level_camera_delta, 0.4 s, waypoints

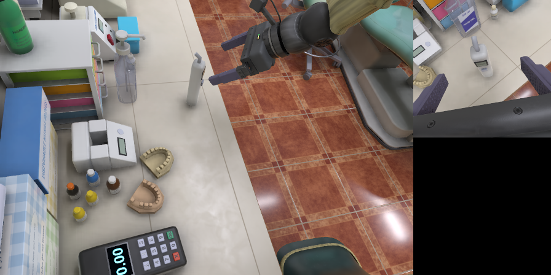R 109 478 518, -70 69 18, 25 1 97, 110. Camera 1456, 13 83 54, 99 -15 0

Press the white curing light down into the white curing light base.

R437553514501504500500
